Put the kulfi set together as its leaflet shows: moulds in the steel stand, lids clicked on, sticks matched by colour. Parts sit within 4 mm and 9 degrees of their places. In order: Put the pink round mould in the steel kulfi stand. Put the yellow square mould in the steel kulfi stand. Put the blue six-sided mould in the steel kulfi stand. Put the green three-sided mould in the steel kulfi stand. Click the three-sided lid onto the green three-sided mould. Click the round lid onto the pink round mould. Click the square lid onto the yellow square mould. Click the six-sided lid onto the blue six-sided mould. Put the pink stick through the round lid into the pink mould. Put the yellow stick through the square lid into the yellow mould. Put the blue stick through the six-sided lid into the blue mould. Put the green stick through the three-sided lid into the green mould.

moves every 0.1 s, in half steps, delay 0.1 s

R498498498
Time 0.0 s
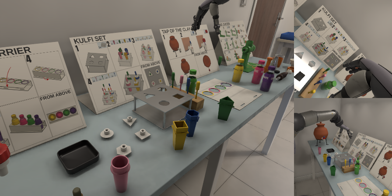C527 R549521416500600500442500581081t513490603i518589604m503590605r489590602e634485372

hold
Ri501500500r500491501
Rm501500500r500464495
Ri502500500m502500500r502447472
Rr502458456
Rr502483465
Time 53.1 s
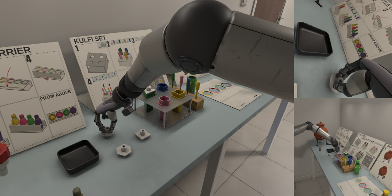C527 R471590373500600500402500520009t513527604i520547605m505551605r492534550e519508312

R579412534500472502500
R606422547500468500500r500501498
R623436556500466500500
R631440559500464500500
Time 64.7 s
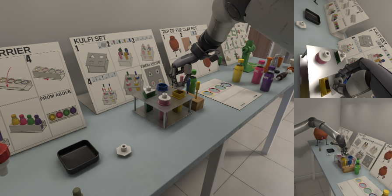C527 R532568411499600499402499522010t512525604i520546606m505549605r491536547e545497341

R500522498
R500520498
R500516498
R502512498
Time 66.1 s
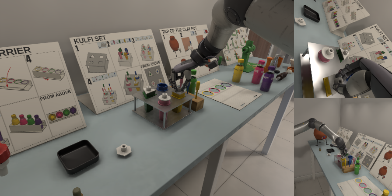C527 R532573410497600500403498524009t512525604i520546606m504549605r491536547e545499342

hold
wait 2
R502520500
R502510500
R502500500
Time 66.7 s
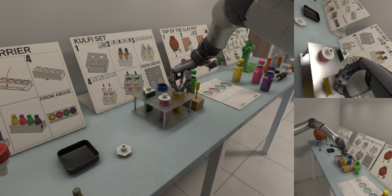C527 R532573410498600499403498524010t512525604i520546605m504549605r491536547e545499342

R500490498
R500486498
R500484498
R500486496500500500500
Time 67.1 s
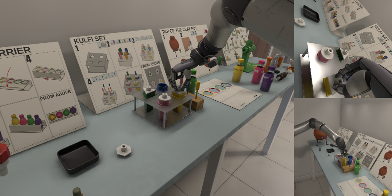C527 R532571411498600499403498524010t512525604i520546606m504548605r491536547e545498342

hold
R500496498
hold
hold
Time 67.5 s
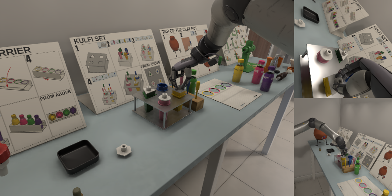C527 R532571411498600499403498524010t512525604i520546606m504548605r491536547e545498341

hold
R500504498500502500500
R500508498
R500512498
R500510498500502500500
hold
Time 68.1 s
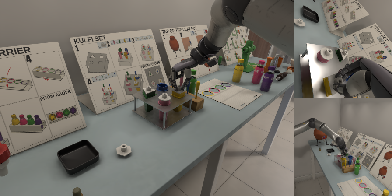C527 R532572411498600498403498525010t512525604i520546606m504549605r491536547e545499342

R500502498
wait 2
Rt500506499i499497499m500498499
R500498498t500501500i500501500m500499500
R500496498t500499500i500502500m500502500
R500492498t500497500i500503500m500503500
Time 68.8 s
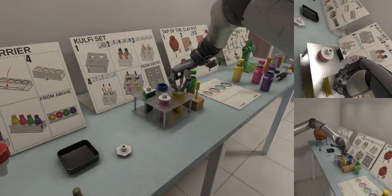C527 R532572411498600498403499525012t512524604i520548606m504550605r491536547e545499342

R500474498t500496500i500504500m500504500
R500452496t500493500i500511500m500509500r500499502
R497416492500498500500t501492500i500514500m500511500r500499504e502464478
R488396481t501495500r500499504e497454466
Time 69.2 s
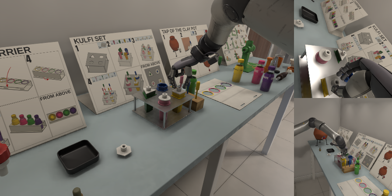C527 R532567410498600498403499525028t512517604i520558606m505559605r491535549e545496340

R464420454502496498500r500499505e479452448
R441468424502494498500m501502500r501499504
R421518402502492498500r501499503
R414548393r500500502
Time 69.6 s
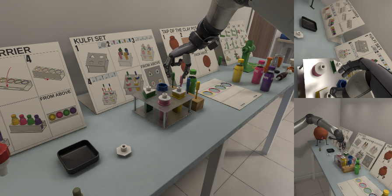C527 R524558401498600499403499522036t513515604i520563606m505563605r492534554e540489330

R412562391500494498500
R414566391500494498500
R415566389500494498500
R415566389500494498500
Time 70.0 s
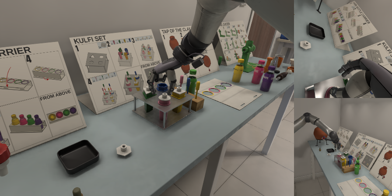C527 R511568384499600500402499519036t513515604i520564606m506563605r491534555e532489318

R415566389500494500500
R415568389500494500500
R414566391500494500500
R418564395500494498500
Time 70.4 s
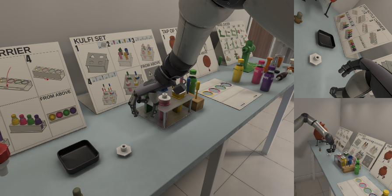C527 R497579367500600500401500516036t513515604i520564606m506563605r491534555e525491307

R431554409
R447542428500496500500
R468524455
R484512476
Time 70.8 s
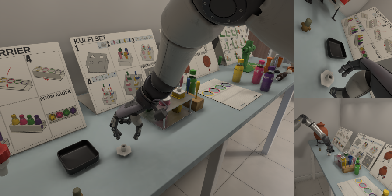C527 R487587355500600500401500514036t513515604i520564606m506563605r491534555e522495300

hold
hold
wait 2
R500506500t500504500i500495500m500496500
R500514500t500505500i500494500m500495500
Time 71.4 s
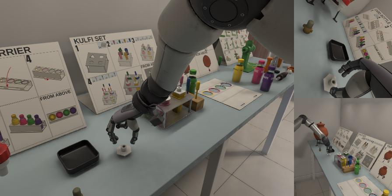C527 R487587354500600500401500514036t513515604i520563606m506563605r491534555e521495299

R500524500i500493500m500495500
R500528500t500504500i500493500m500495500
R500526500t500504500i500493500m500495500
R500522500i500493499m500495500
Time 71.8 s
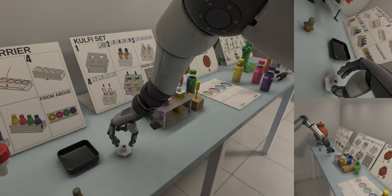C527 R486591354500600500401500514022t513521604i520554606m505557605r491534555e520498301

R500516500t500504500i500493499m500495500
R500510498t500504500i500494500m500495500
R500504498t500504500i500495500m500495500
Rt500499500i499500500m500494500
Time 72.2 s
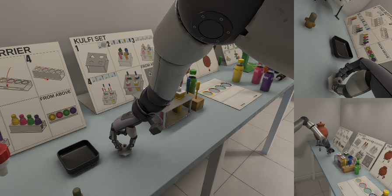C527 R486594354500600500401500514012t513524605i521547606m505551606r491534555e520499302

Rt500503499i499498499m500499499
Rt500508498i499496499m500498499r500500499
Rt501512497i499495498m499498498r500500497
Rt501510497
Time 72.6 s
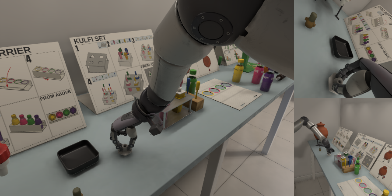C527 R486594354500600500401500514011t513524604i520546606m506549605r491534555e520499302

R500496498m500496498r500500498
R500480498500498500500r500500498
R500460500500496500500r500500498
R491430505500488500500r500500498
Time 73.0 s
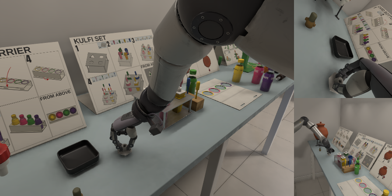C527 R486593354500600500401500513010t513525604i520546605m506549605r491534552e520498301

R481406508500480500500t501510497r500500498
R468386515502472500500r500501498
R460378520500468500500i499495498r500501498
R458376522500468500500
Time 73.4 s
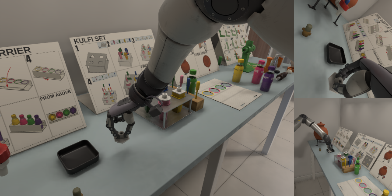C527 R483579356500600500400500502010t513526604i520546605m506549605r491535549e524491301

R460382522500468500500r500501498
R466400519500474500500t501511497m499495497
R475424514500478500500r500501499
R485452509m500495498
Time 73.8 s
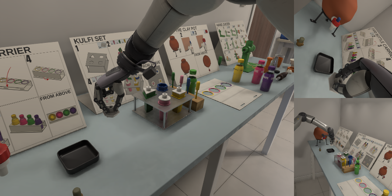C527 R476561360500600500401500486009t513526604i520546605m505549605r491536547e526489304

hold
hold
hold
hold
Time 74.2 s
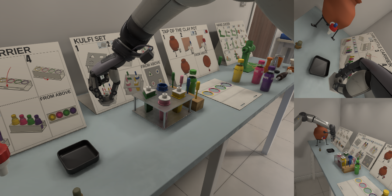C527 R475557361500600500402500482010t513526604i520546605m506550605r491536547e527488305

hold
B499496497
B497486489
B495471477
R506500505500500500500 B492456466
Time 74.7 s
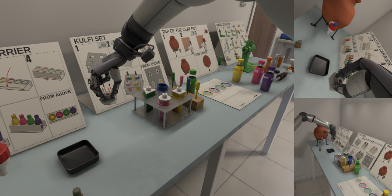C527 R478557365500600500401500484010t513526604i520546605m506550605r491536547e530488312

B489446458
R504500504 B487441455
B487441454
B488446458
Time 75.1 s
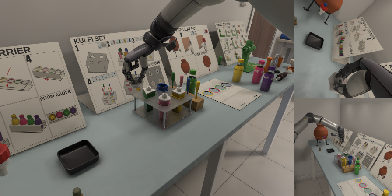C527 R499557402500600500400500496010t513526604i520546605m506550605r491536547e545488343

B491456465
B494470476
B497486488
hold
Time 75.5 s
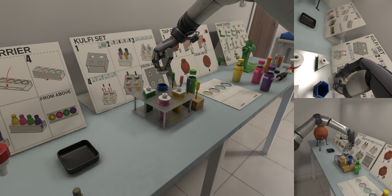C527 R519557427500600500400500505010t513526604i520546605m506550605r491536547e556488360

hold
hold
hold
hold
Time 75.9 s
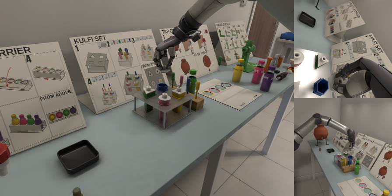C527 R518557425500600500400500505010t513526604i520546605m506550605r491536547e556488359

hold
hold
R499516494
R499536494500500502500
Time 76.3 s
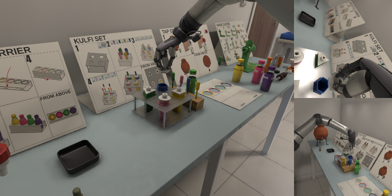C527 R518557426500600500400500505010t513526604i520546605m506550605r491536547e556488360

R499552494
R499552494500500504500
R500538496
R500520496
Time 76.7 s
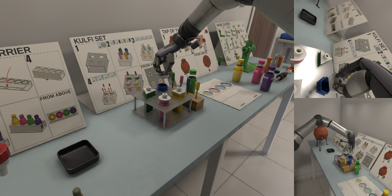C527 R518565425499600500400499505010t513526604i520546605m506550605r491536547e555491361

hold
hold
hold
R500504498500504498500
R498512500498508498500
